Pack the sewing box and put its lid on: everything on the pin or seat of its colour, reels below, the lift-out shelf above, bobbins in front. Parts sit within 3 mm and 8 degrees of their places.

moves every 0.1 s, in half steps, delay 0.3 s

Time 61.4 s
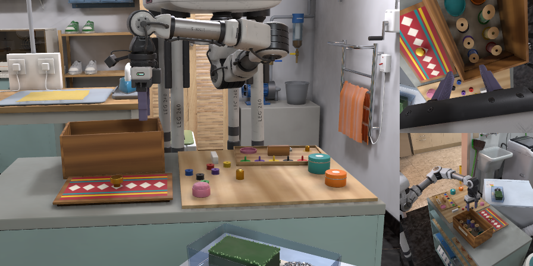C513 R473562555499600499506501600070e557517589

R612512486500518500500
R612512486500518500500
R611512487501520498500
R611512487501520498500
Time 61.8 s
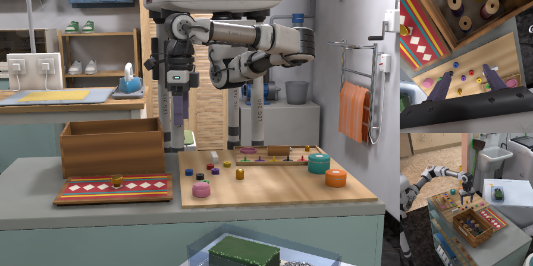C513 R496565553499600499519501598070e575521597

R613514489500518500500e560506556
R614514487500518500500e554490563
R614512487498518499500
R611512487498518499500
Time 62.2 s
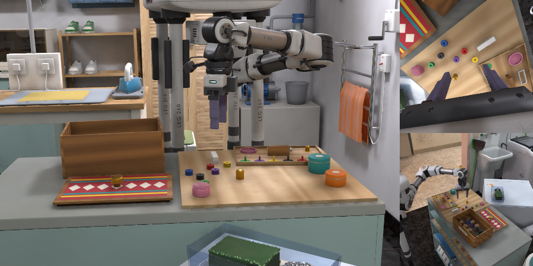C513 R517567550499600500532500595070e588525608

R611514487500520500500
R612514486501522498500
R612516486501522498500
R611520487500522500500
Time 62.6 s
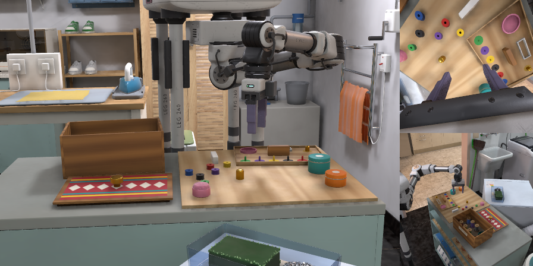C513 R541570548499600500544501590070e598527619

R605526488498520499500
R580534490498512499500
R551538493
R524526497
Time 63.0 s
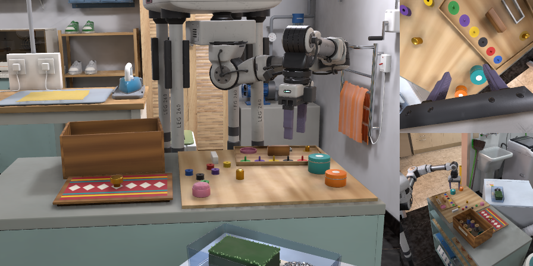C513 R567575545500600500559500581070e603531627

hold
hold
hold
hold
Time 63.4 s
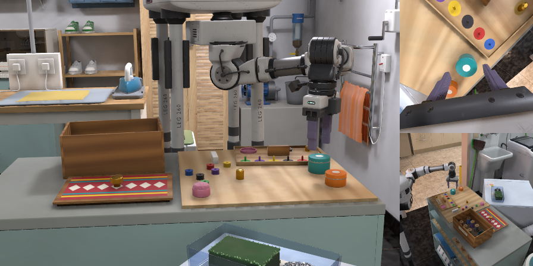C513 R574580544500600500561500580070e605534628

R500510497
R502520494
R504528495
R501530498
